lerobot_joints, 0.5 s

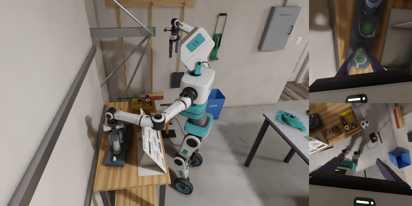R joints 161 30 -115 80 -33 115 -131, 329 -188 541, 0 0 -100, 0 -100 0, 128. L joints 79 78 -76 69 -93 92 -56, 424 611 137, 0 0 -100, -72 -69 0, 59. Torso joints 392. Base. Camera -220 1298 1105, 36 -74 -57, -89 -45 1
{"right_j1.pos": 161.2, "right_j2.pos": 30.1, "right_j3.pos": -115.4, "right_j4.pos": 80.1, "right_j5.pos": -33.2, "right_j6.pos": 115.2, "right_j7.pos": -130.8, "right_grip.pos": 100, "left_j1.pos": 78.8, "left_j2.pos": 78.3, "left_j3.pos": -75.7, "left_j4.pos": 68.9, "left_j5.pos": -93.1, "left_j6.pos": 92.2, "left_j7.pos": -55.8, "left_grip.pos": 46, "t1.pos": 392.2, "forward.pos": 0.0, "left.pos": 0.0, "turn_left.pos": 0.0}

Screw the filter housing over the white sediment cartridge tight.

{"right_j1.pos": 161.2, "right_j2.pos": 30.2, "right_j3.pos": -115.4, "right_j4.pos": 80.2, "right_j5.pos": -33.2, "right_j6.pos": 115.2, "right_j7.pos": -130.8, "right_grip.pos": 100, "left_j1.pos": 78.4, "left_j2.pos": 78.1, "left_j3.pos": -75.2, "left_j4.pos": 68.8, "left_j5.pos": -93.3, "left_j6.pos": 92.4, "left_j7.pos": -121.6, "left_grip.pos": 37, "t1.pos": 392.4, "forward.pos": 0.0, "left.pos": 0.0, "turn_left.pos": 0.0}
